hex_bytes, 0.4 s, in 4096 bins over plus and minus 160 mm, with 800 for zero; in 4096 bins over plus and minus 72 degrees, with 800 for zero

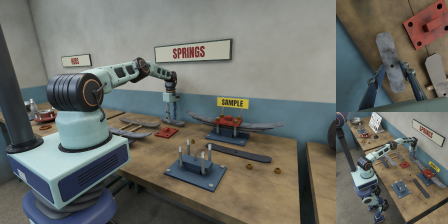R 4 393 1138, -1 100 -1, -72 -1 -70, 50. Base. Camera 431, -2 29 96, 100 6 0

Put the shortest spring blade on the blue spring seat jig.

8318313B6800800800B66800800800
